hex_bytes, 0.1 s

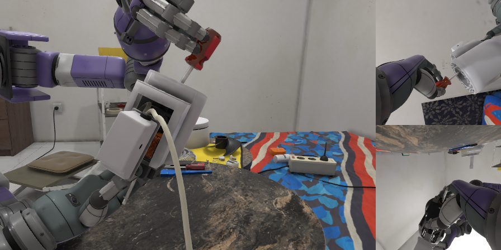R -60 135 343, 72 -70 2, 22 26 94, 75, tips 24 4 124, 21 95 126, 4 94 125, -13 93 122. L 13 -24 357, 78 52 -35, 33 12 93, 19, tips 16 -30 124, 23 -64 125, 6 -63 124, -10 -43 55. Camera 375, 0 23 97, 100 -2 0

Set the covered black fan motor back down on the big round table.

8007FE7FF8008008005E48008008008008008008008008008008008007F87FA8426889207EAF4E800800800800800800800800800800800800
